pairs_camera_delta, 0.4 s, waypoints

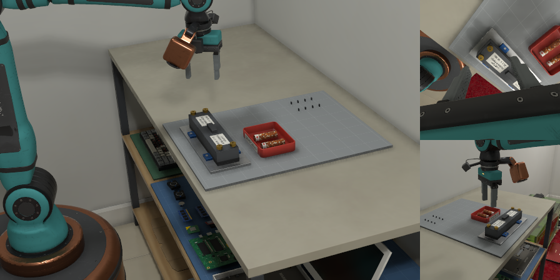R -20 -181 1919, 7 88 46, 97 5 -24, 70. Camera 898, -7 -88 -46

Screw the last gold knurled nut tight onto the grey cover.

position x=+0 y=-7 z=-4 grip=-1
